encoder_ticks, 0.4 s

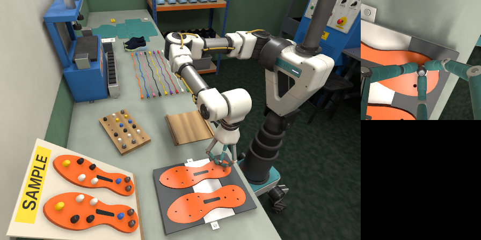R joints 102 12 -96 100 -85 84 109, 417 102 875, -1 0 -100, -93 37 1, 12, tips 0 -11 199, 12 5 199, -10 8 199. Torso joints 278. Base. Camera 777 452 1529, -34 -66 -67, -90 44 2
3203,2189,952,3185,1080,3003,3287,12,0,-11,199,12,5,199,-10,8,199,278,0,0,2048

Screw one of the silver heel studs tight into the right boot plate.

3203,2189,953,3185,1080,3003,3286,20,0,-15,199,15,8,200,-13,10,199,278,0,0,2048
